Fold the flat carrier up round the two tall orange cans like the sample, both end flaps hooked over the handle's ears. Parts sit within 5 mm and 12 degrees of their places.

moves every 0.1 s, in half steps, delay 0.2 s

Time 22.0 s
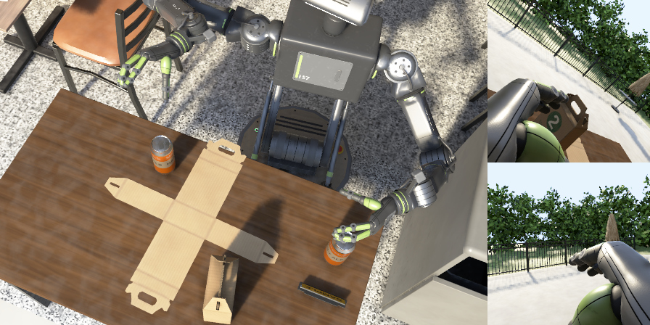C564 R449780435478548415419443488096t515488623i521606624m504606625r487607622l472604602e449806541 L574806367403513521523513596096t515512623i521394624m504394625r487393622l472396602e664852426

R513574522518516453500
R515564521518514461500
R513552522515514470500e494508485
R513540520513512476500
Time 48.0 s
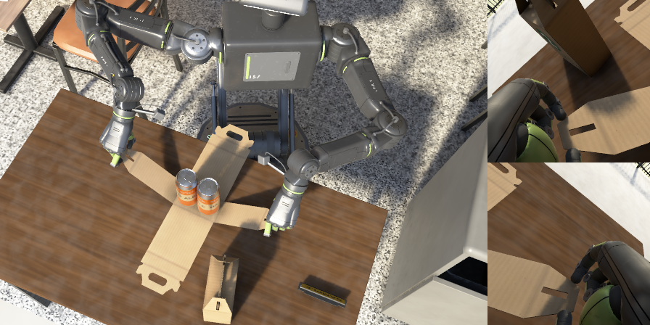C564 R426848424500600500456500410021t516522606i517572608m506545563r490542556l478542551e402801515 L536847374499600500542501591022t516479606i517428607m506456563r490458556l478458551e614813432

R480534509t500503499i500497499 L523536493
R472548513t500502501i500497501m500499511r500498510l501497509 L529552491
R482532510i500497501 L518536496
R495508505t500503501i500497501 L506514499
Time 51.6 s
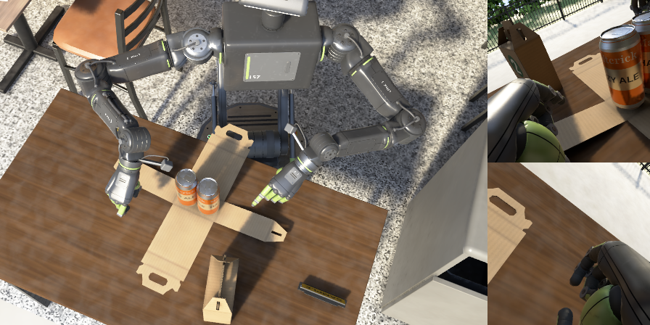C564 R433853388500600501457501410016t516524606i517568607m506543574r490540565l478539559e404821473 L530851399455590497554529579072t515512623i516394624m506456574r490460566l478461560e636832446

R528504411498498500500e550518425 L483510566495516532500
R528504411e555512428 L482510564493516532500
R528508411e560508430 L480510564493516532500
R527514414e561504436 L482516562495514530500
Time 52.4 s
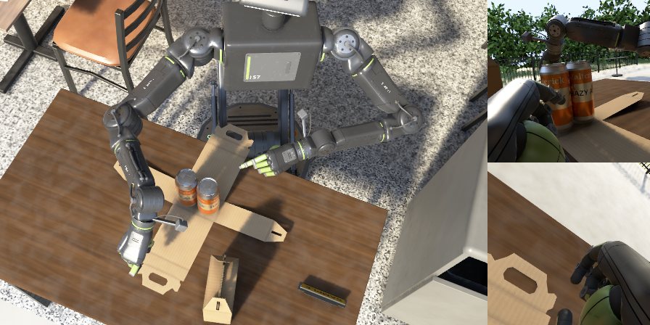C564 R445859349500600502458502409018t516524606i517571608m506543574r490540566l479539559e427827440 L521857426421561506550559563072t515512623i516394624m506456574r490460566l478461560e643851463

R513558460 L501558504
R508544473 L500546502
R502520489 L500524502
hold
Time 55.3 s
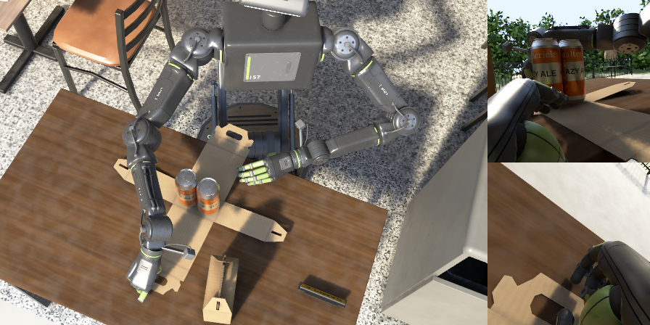C564 R449877336499600501458501409018t516524606i517571608m506543574r490540566l479539559e441833432 L520873429417556508548563561096t516512623i521396625m504394625r487393622l472396602e642854465

hold
Rt501504500i500497501
R500502502t501505500i500495501
hold
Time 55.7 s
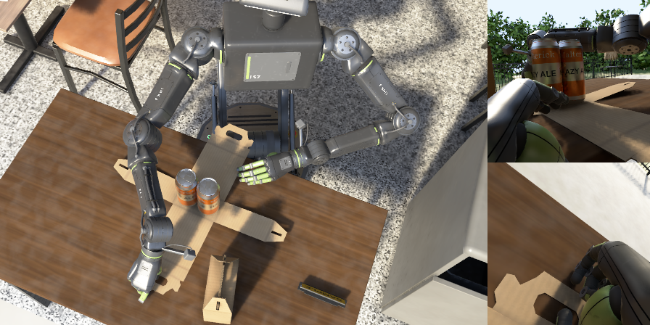C564 R449879336499600500458500409018t516524606i517570607m506543574r490540566l479539559e441834432 L520873430417556508548563561096t516512623i521396625m504394625r487393622l472396602e642854465

R501500504i501495500
Ri500495500
Rt500501500i500495500
Rt500502500i500496500
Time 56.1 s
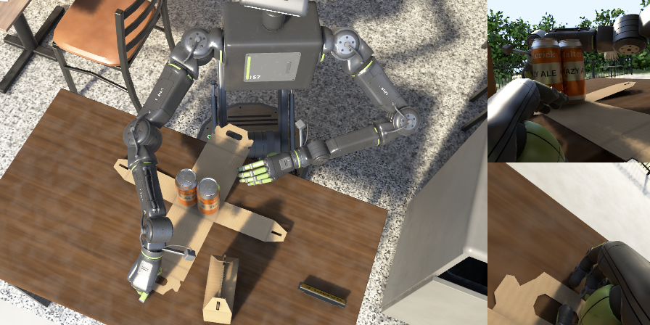C564 R449879335499600500458500409011t517528606i517566608m506543574r490540566l479539559e441834432 L520873429417556508548563561096t516512623i521396625m504394625r487393622l472396602e642854465

Rt500503500i500501500
Rt500504500i500501500
Rt500504500
Rt500500499i500497499m500500499
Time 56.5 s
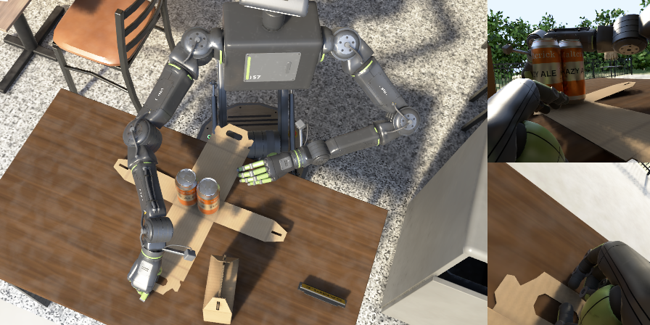C564 R449879335499600500458500409008t517530606i518563608m506543574r490540566l479539559e441834432 L520873429417556508548563561096t516512623i521396625m504394625r487393622l472396602e642854465

Rt501502498i501494498m500500497r500500498l500501498
Rr500500497l501500497
Rm500500497l501501497
Rt500504499m500500497r500500497l501501498
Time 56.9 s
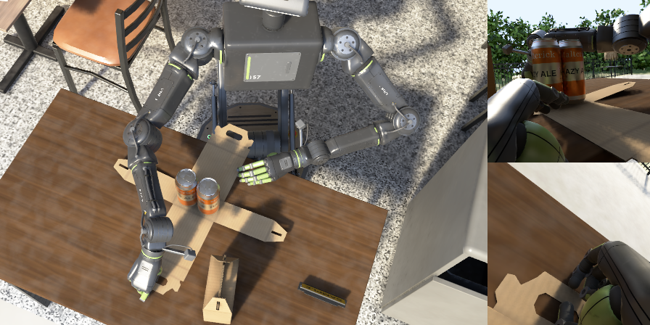C564 R449879336499600501458500409007t517531606i518563607m506543573r490540565l478539558e441834432 L520873429417556508548563561096t516512623i521396625m504394625r487393622l472396602e642854465

Rm500500497r500500497l501500498
Rm500500497l500500498
R500496502m500500497r500500497l500500498
R500490502496500501500
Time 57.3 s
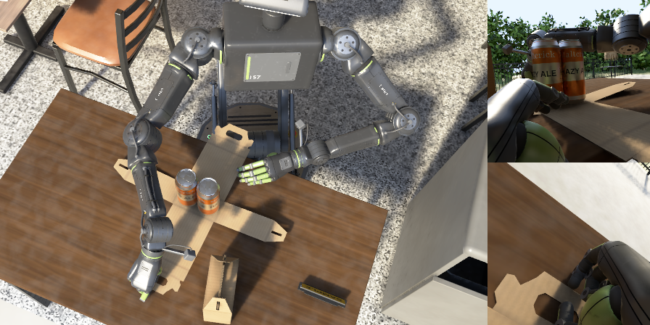C564 R449879336499600501458500409007t517531606i518563607m506543569r490540562l479540556e441834432 L520873429417556508548563561096t516512623i521396625m504394625r487393622l472396602e642854465

R501480504490500502500m500500497r500501497l500501498
R501466506485500506500
R502458508481500508500
R504450509478500509500m500501498r499501499l500501498
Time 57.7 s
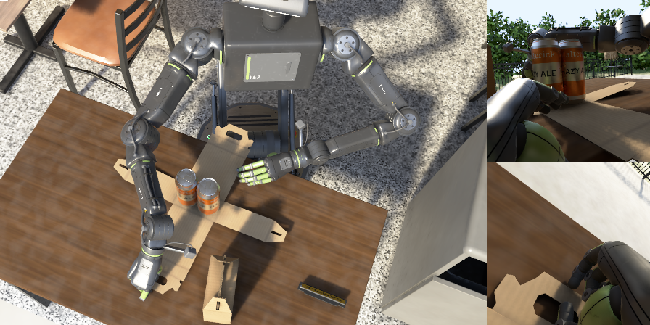C564 R449876335498600496458496410007t517531607i518563608m506543566r490540558l479541553e440834433 L520873429417556508548563561096t516512623i521396625m504394625r487393622l472396602e642854465

R505444513474500510500
R508438517472500513500
R508436519470500513500m500501499r500501499
R512434524468500514500
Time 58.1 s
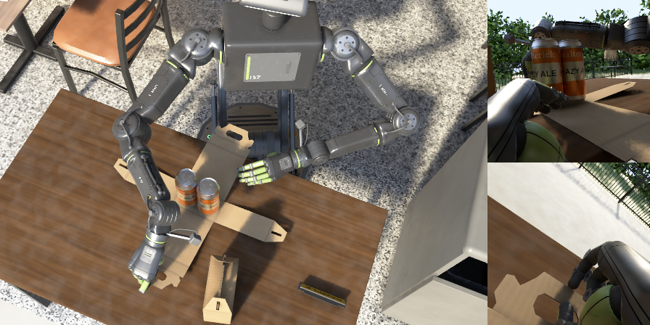C564 R450865336490597478459476412008t517531607i518563608m506544563r490541557l478542551e433834438 L520873429417556508548563561096t516512623i521396625m504394625r487393622l472396602e642854465

R513434528468500514500e472494521
R513436530470500513500e474492521
R514440532472500513500
R514444534474500510500
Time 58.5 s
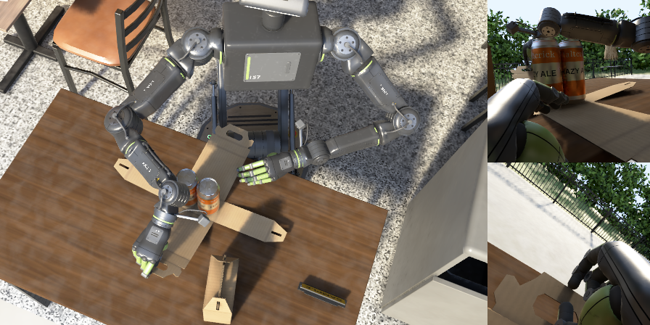C564 R451853340481589459462455419008t517531607i518563608m506545563r490542556l478542551e427834443 L520873429417556508548563561096t516512623i521396625m504394625r487393622l472396602e642854465

R515450536476500510500
R514456534480500509500
R513462530483500508500
R512470526487500505500
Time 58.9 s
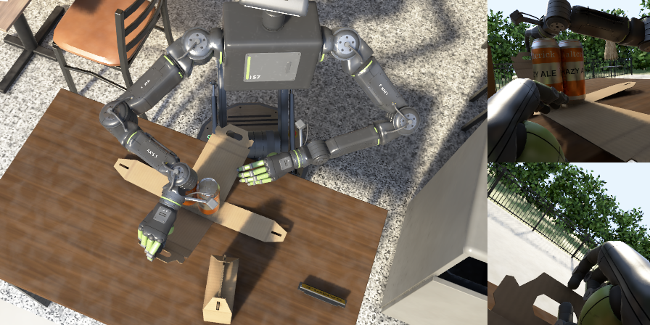C564 R455839347473576441468435431008t517531607i518562607m506545563r490542556l478542551e423833446 L520873429417556508548563561096t516512623i521396625m504394625r487393622l472396602e642854465

R509478520491500504500
R504492507
R497506495504500499500
R491524480513500495500
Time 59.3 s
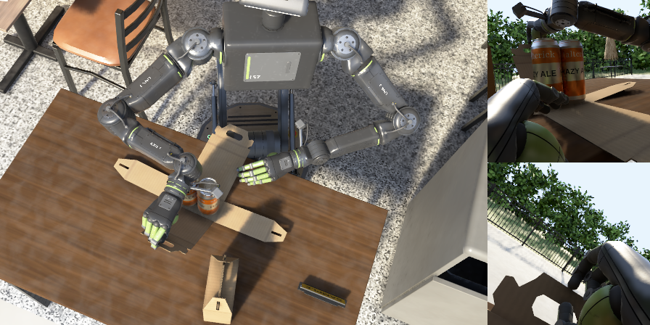C564 R457834351470569434471428437008t517530607i518562607m506545563r490542556l478542551e421833448 L520873429417556508548563561096t516512623i521396625m504394625r487393622l472396602e642854465

R486540466520500491500e511496487
R482552459526500488500e515496484
R484558459530500487500e518498481
R485560464532500486500
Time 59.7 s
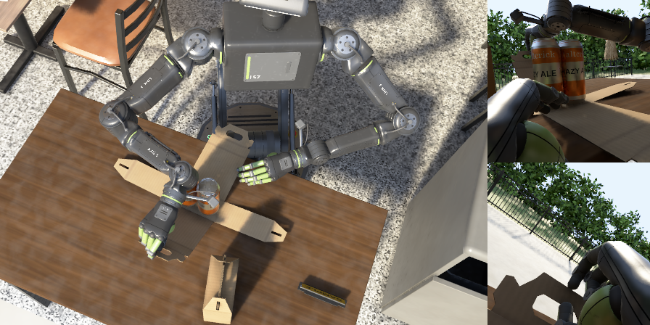C564 R454841346473577443467437430008t517530607i518562607m506545563r490542556l478542551e423833447 L520873429417556508548563561096t516512623i521396625m504394625r487393622l472396602e642854465

R489556470532500486500
R494536483520500491500
R499512496
hold
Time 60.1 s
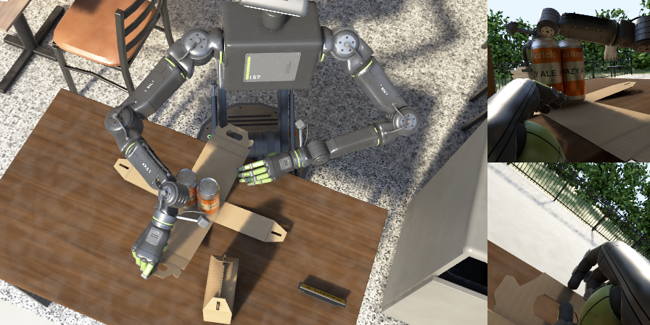C564 R451855339482591462461458418008t517530607i518562607m506545563r490542556l478542551e427833442 L520873429417556508548563561096t516512623i521396625m504394625r487393622l472396602e642854465

hold
R500498502500500500500i500497499r500501500
Rt500502499i500499500
Rt500499500i500501500r500499500
Rt500497501i500503500r500499500
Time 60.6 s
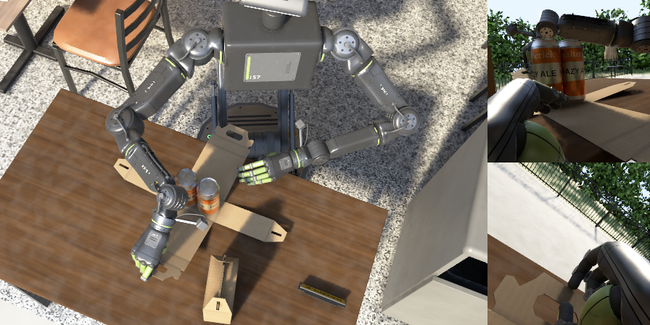C564 R451855339483591463461459417008t517530607i518562608m506545563r490543556l478542551e428833442 L520873429417556508548563561096t516512623i521396625m504394625r487393622l472396602e642854465

Rt500495501i500505500
Rt499488501i498514500m500499504r500500503l500499503
Rt497488500m500498507r500499504
Rt498492500m500498507r500497505l501498506
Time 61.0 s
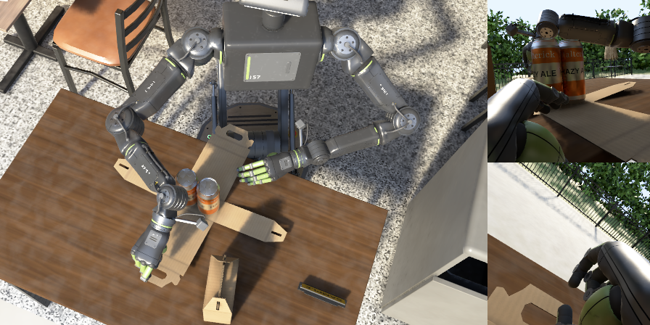C564 R451855339482591463461459417012t517528608i518565608m506545563r490542556l478542551e428833442 L520873429417556508548563561096t516512623i521396625m504394625r487393622l472396602e642854465

Rt499496499m500500507r500499506l500499503
Ri500501500m500500505
Rt501498500i500502501r500501503l500500502
R496486507499498494500t500494510i499511515r500500502
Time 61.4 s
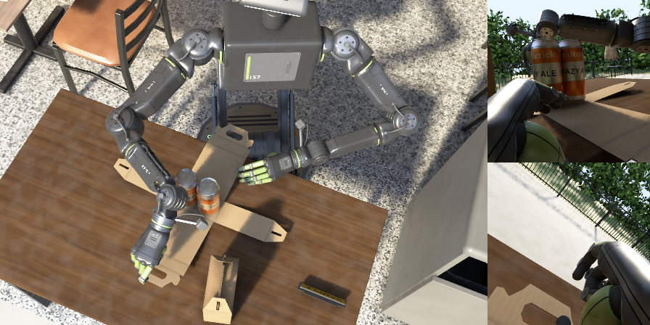C564 R451855339482591463461459417029t515516607i516577608m506543572r490540563l478540556e428833442 L520873429417556508548563561096t516512623i521396625m504394625r487393622l472396602e642854465

R489474515497496486500t500485516i499524517
R474478521495494479500t499474514i500522512l500500502
R461492517493492471500t498480507
R454502515494492464500t502488501i501506499
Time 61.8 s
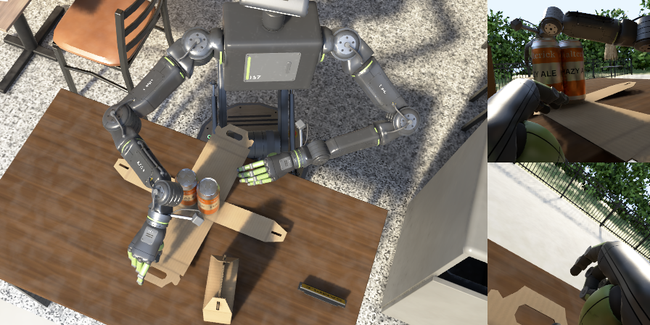C564 R449853340489592461460460417049t516506620i514596624m506543574r490540566l478540558e426833444 L520873429417556508548563561096t516512623i521396625m504394625r487393622l472396602e642854465

R454502515493492463500t500495499
R456500514492490465500
R456500514492490465500
R457502516492492465500
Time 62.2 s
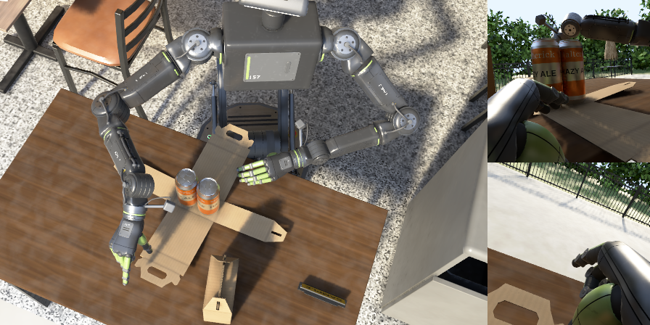C564 R440853343515589456456467417071t516489623i516606624m506543574r490540566l478540559e416833454 L520873429417556508548563561096t516512623i521396625m504394625r487393622l472396602e642854465

R457502516492492465500
R456508514492490465500
R460512512492490465500
R471530509493494469500
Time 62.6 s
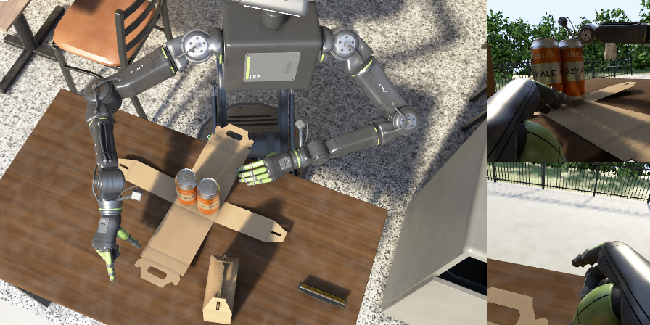C564 R432854347541578453454473416072t515488623i516606624m506543574r490540566l478540559e410832464 L520873429417556508548563561096t516512623i521396625m504394625r487393622l472396602e642854465

R486552503494496477500e502518508
R502562500497496486500
R512558497
R510538500
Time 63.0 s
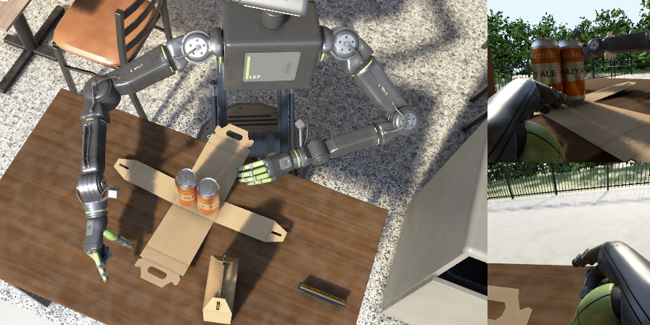C564 R427863348557566451453478415072t515487623i516606624m506543574r490540566l478540559e408833468 L520873429417556508548563561096t516512623i521396625m504394625r487393622l472396602e642854465

R506512501
hold
hold
R518496496 L482496510
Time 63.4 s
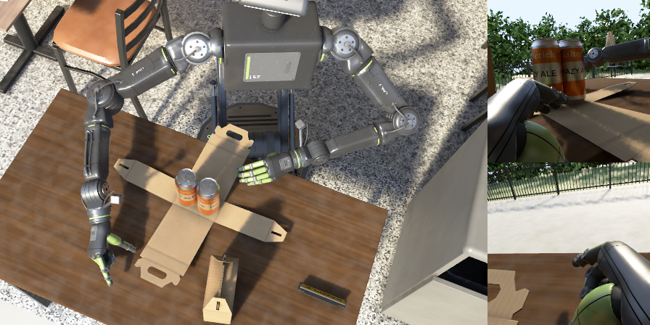C564 R428870347558565452453478414072t515487623i516606624m506543574r490540566l478540559e410838467 L520873429417556508548563561096t516512623i521396625m504394625r487393622l472396602e642854465

R533496490 L463494519
R540494488500502500500 L456488523500498498500
R539486491 L462476521500494498500
R533464500502498501500 L478444513500488498500
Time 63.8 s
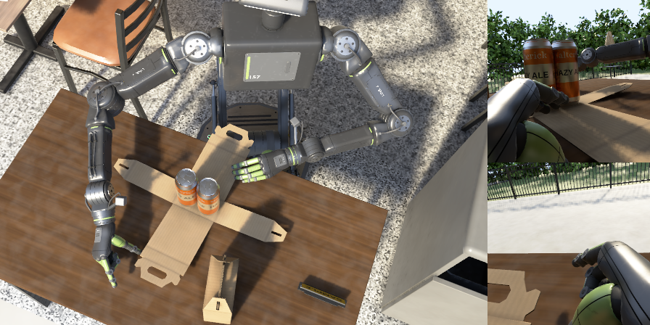C564 R432870346558565452453479414072t515487623i516606624m506543574r490540566l478540559e411838466 L515872432417556508548562561096t516512623i521396625m504394625r487393622l472396602e639860466

R525444511504496501500 L494412501501484496500
R518430523504496501500 L499398488501478494500
R519424530506494501500 L497398478500474492500
R521424538508492500500t501500500 L495402468502472491500
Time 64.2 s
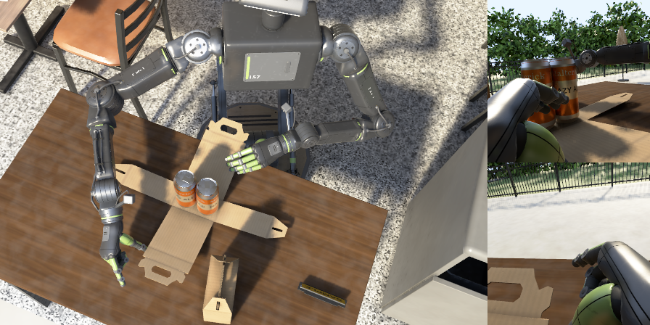C564 R439861346559566453454480414072t514488623i516606624m506543574r490540566l478540559e411835464 L511858433419558501544561566096t515513623i521396625m504394625r487393622l472396602e629873473

R525428544508492500500 L490406459503472493500
R528434551508492500500 L484412450504472493500t501499500
R532440558508490500500 L480420441504472493500e435434398
R536450564508490500500t502500500 L476428432504472493500e463402394
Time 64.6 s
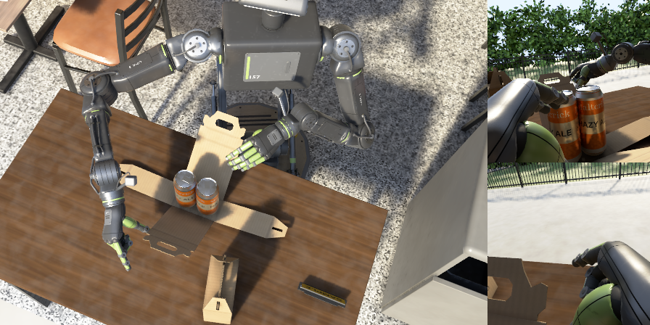C564 R442848353560569459457484411072t514488623i516606624m506543574r490540566l478540559e407829468 L509840426423562487534558574096t514513623i521396625m504394625r487393622l472396602e612875463

R536458566508492500500 L474438424504472493500e475384403
R537466569508492500500 L471448419504472493500e477382419
R534474568508492500500 L472458416504472493500e479388437
R531484561506492501500t501499500 L475470428503476495500e481400455
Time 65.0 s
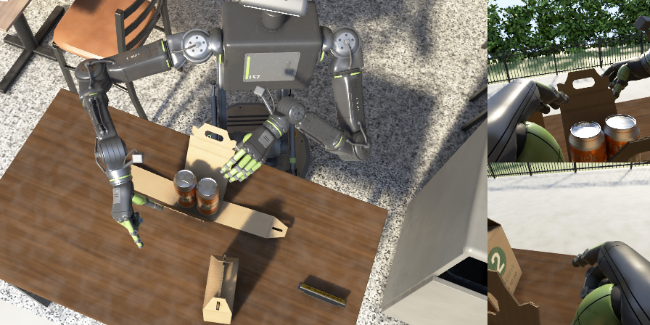C564 R451836367563571468463490407071t515489623i516606624m506543574r490540566l478540559e404823475 L503824408431568473519552583096t515512623i521396625m504394625r487393622l472396602e602857441

R524490548506494501500 L480482443501482498500t501499500e485418471
R515494527t501498499 L491490469501490498500e490456486
Rt500499499 L500494490500496500500t501498500e493484496
Rt500498499 Lt500498500
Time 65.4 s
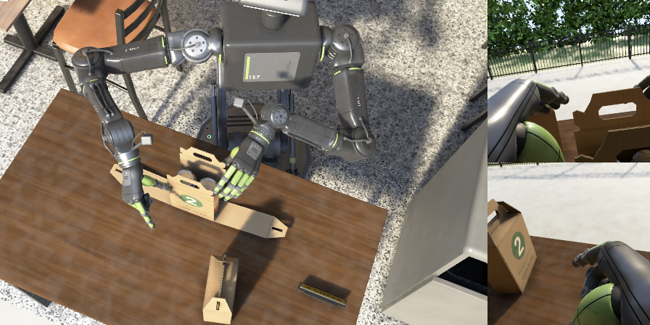C564 R456833379564572474467495406071t516488623i516606624m506543574r490540566l478540559e401818482 L498819393439571465508550586096t516512623i521396625m504394625r487393622l472396602e598835431

R502498501 Lt500497501
L503498503t500496501
Rt501498499
Rt500498499 L503498503
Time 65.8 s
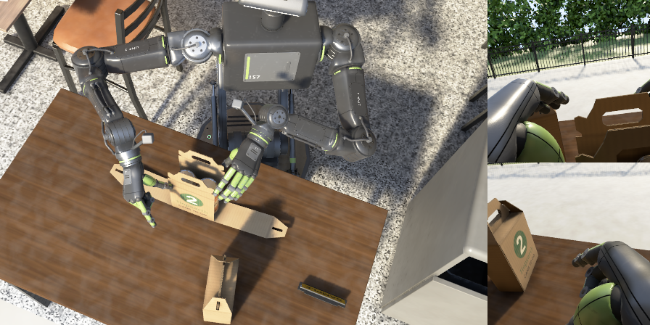C564 R457833379564572474468495406071t516488623i516606624m506543574r490540566l478540559e401818482 L498818393439571464507550586096t516510623i521396625m504394625r487393622l472396602e598833430

Rt499498499 L503498505
Lt499499500
Lt499503500
L502498501t499504500
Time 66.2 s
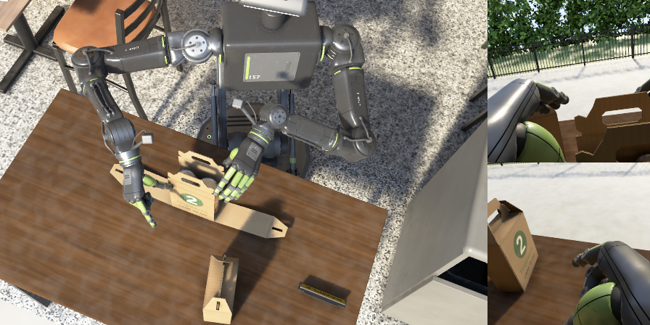C564 R457833379564572474468495406072t516488623i516606624m506543574r490540566l478540559e401818482 L498819393439571464507550586096t516508623i521396625m504394625r487393622l472396602e598833430

Rt499498499 Lt499504500
hold
hold
Rt499498499
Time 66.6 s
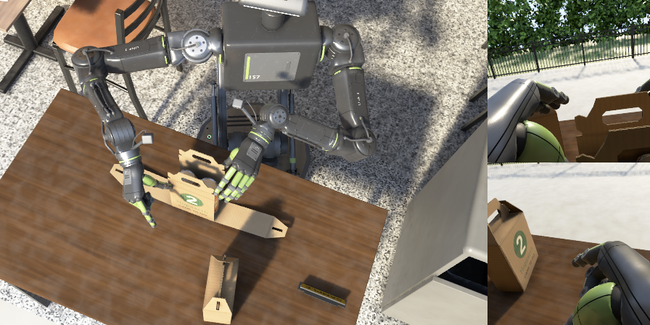C564 R457833379564572474468495406072t516488623i516606624m506543574r490540566l478540559e401818482 L498819393439571464507550586096t515512623i521396625m504394625r487393622l472396602e598833430

hold
Rt499496498 L500498502501500498500
L494498501506502490500e492466492
Rt499496498 L486496501512506483500e490432486
Rt499497498 L482494502517508475500e489412486
L480494503520508471500e475412489
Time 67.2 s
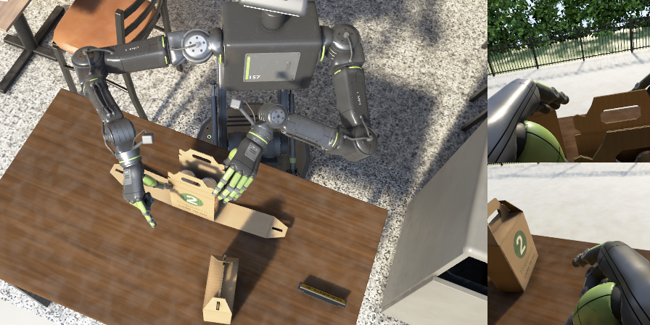C564 R457833379564572474468495406072t515487622i516606624m506543574r490540566l478540559e401818482 L497819393442575467511546588096t515512623i521396625m504394625r487393622l472396602e597831430

L480492501520508471500
L480496501522508470500t500490502i500505501m500506500r500506500l500504502
L480498503522508470500t500484501i500512500m500512500r500512500l500509505e455436502
L482504504520508471500t500485501i500510500m500512500l500508504e459426508
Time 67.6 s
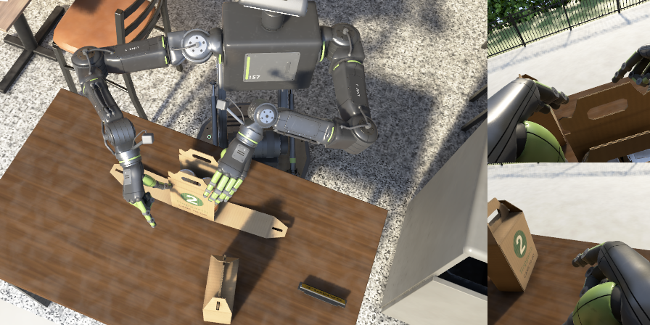C564 R457833379564572474468495406073t515487621i516606624m506543574r490540566l478540559e401818482 L493819394458589483525529592096t515512623i521396625m504394625r487393622l472396602e592813428

L490512502517506475500t500489500i500506499m500512500r500510499l500506503e467436510
R499498504 L497518505514504480500t500488500i500508499m500512500r500511500l500508503e473458508
R476496504 L501510504507502488500t500501500i500511500m500512500r500511500l500508503e481480505
R448498506t500497499 L502502501i500511500m500512500r500512500l500510502e492494502
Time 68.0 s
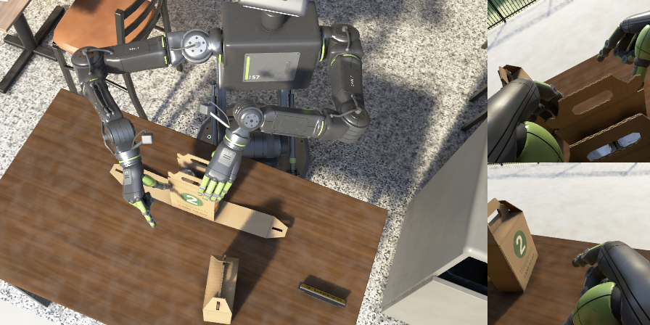C564 R456833379564572474468495406073t515487621i516606624m506543574r490540566l478540559e401818482 L490822394477597498533510594072t515496624i521408626m504409625r487407622l472405607e584800429

R426504519498498500500t500499500l501499500 Li500512500m500505500r500512500l500513500
R416510536499496502500t501502502 Li500512500m500497500r500512500l500511500
R420516552499494502500 Li500505500m500499500
R428522562499494502500t501502502e499458576 Lt501487500i500503499m500504499r500502500
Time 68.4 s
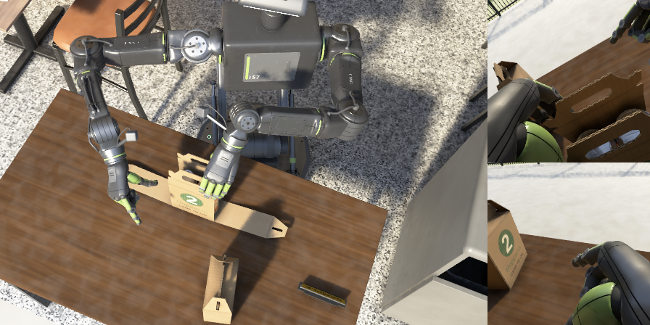C564 R446834381564572475468495405075t514485620i516606624m506543574r490540566l478539559e400814489 L490823395481598500534507594062t515497624i521420626m504420625r487420622l473417610e582797430

R431526566499494504500t500501501 L503498503t501474499i500507498m500510499
R431526566497492505500 Lt502466496i500513497m500511498
R431526566497492505500 Lt501475497i500515497m500507499
R434526567499492504500 Lt501477494i499523495m500514498r500508500l500509500
